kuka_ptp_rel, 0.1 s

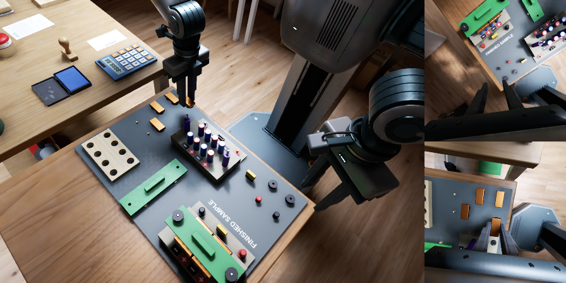R joints 102 40 -113 129 -92 72 -4, 464 -172 76, 0 1 -100, -100 -3 0, 25. L joints 116 54 -110 121 -77 84 39, 505 281 198, 0 0 -100, -42 -91 0, 42. Torso joints 581. Camera 825 264 662, -44 -37 -82, -73 68 8

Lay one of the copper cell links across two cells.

R: PTP_REL {A1 0.57, A2 -2.28, A3 1.37, A4 -1.91, A5 1.94, A6 0.68, A7 0.15}
R: GRIP(0.0)
